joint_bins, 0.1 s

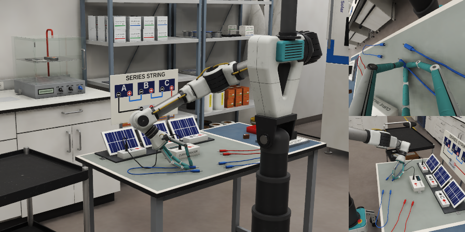R joints 69 -9 -112 49 98 -106 16, 454 -25 9, -48 -51 -71, 49 51 -71, 9, tips 0 -18 199, 7 0 198, -7 0 198. Torso joints 467. Base. Camera -960 1460 687, 69 -69 -22, -70 -71 1

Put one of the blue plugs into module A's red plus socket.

131 130 127 133 132 128 131 8 128 128 128 128 128 128 128 128 128 128 128 128 128
